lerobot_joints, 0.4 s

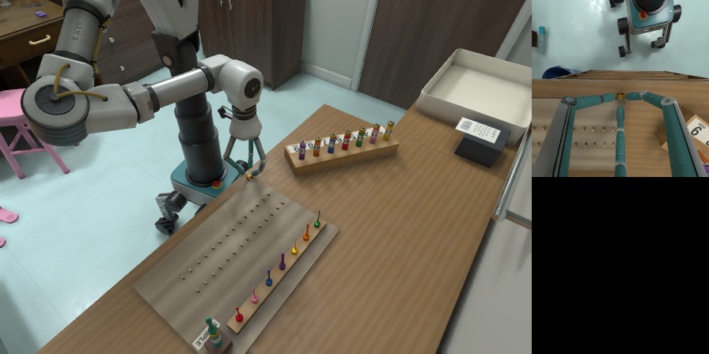R joints 44 63 -75 135 57 -85 22, 378 -235 43, 0 0 -100, 66 75 0, 24, tips 0 -18 199, 16 10 199, -16 9 199. Torso joints 395. Base. Camera 724 -790 724, -31 60 -74, 89 45 -1
{"j1.pos": 44.2, "j2.pos": 63.1, "j3.pos": -74.6, "j4.pos": 134.8, "j5.pos": 56.5, "j6.pos": -85.4, "j7.pos": 21.6, "grip.pos": 14, "thumb_x.pos": 0.0, "thumb_y.pos": -17.9, "thumb_z.pos": 198.9, "index_x.pos": 16.1, "index_y.pos": 9.6, "index_z.pos": 199.3, "middle_x.pos": -15.6, "middle_y.pos": 9.4, "middle_z.pos": 199.4, "t1.pos": 395.1, "forward.pos": 0.0, "left.pos": 0.0, "turn_left.pos": 0.0}

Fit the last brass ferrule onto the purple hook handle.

{"j1.pos": 43.2, "j2.pos": 62.7, "j3.pos": -75.3, "j4.pos": 133.7, "j5.pos": 55.0, "j6.pos": -84.3, "j7.pos": 21.3, "grip.pos": 14, "thumb_x.pos": 0.0, "thumb_y.pos": -17.1, "thumb_z.pos": 198.9, "index_x.pos": 16.2, "index_y.pos": 9.7, "index_z.pos": 199.3, "middle_x.pos": -15.8, "middle_y.pos": 9.4, "middle_z.pos": 199.4, "t1.pos": 395.1, "forward.pos": -0.1, "left.pos": 0.0, "turn_left.pos": 0.0}
